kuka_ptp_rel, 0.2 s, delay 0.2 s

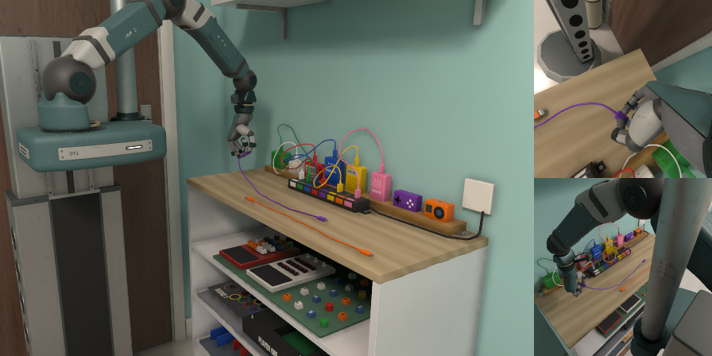R joints -102 47 85 50 -95, -14 537 95, 58 14 -80, -76 -25 -60, 4, tips 18 33 106, 18 60 108, 7 45 63. Torso joints 712. Base. Camera 1176 -270 376, -78 58 -24, 59 80 1

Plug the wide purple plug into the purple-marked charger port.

PTP_REL {A1 0.52, A2 -2.32, A3 3.01, A4 -3.92, A5 7.09}
GRIP(0.0)
